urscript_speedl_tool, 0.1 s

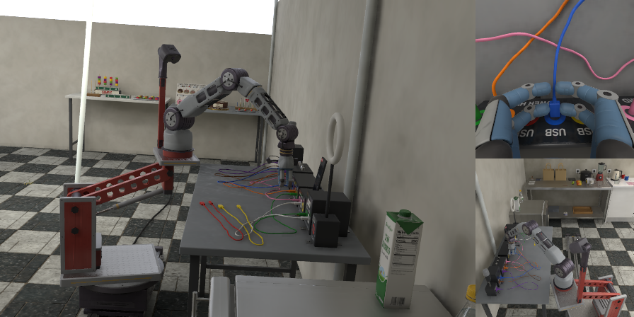R 254 577 2085, 4 100 1, -1 -1 100, 5, tips 18 -12 129, 18 9 129, -18 15 129, -18 -16 130. Base. Camera 1420, 1 21 98, 100 -7 0

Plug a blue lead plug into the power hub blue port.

speedl(in_tool([0.000, 0.000, 0.000, 0.00, 0.00, 0.00]), a=5)
rq_move(196)
set_thumb([0.000, 0.000, 0.000])
set_index([0.000, 0.000, 0.000])
set_middle([0.000, 0.021, 0.006])
set_ring([0.000, -0.010, 0.005])
set_base([0.000, 0.000, 0.00])
